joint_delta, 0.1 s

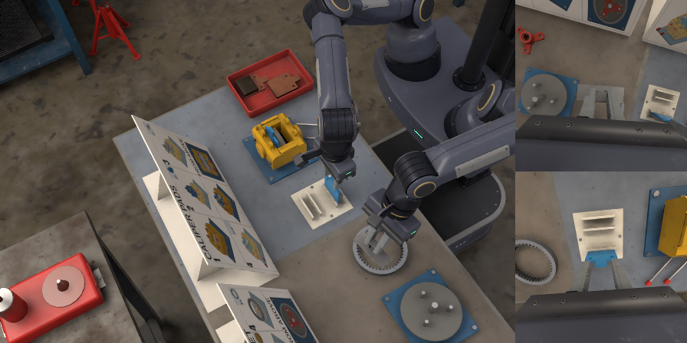R joints -19 65 45 60 126 -87 62, 499 122 102, 0 0 -100, 1 -100 0, 34. L joints 37 19 40 92 137 -56 25, 528 335 166, 35 7 -93, 18 -98 0, 17. Torso joints 444. Base. Camera 915 702 1367, -18 -47 -86, -88 47 -7

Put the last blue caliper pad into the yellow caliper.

R505506497513496515506500 L500500500500500500500483
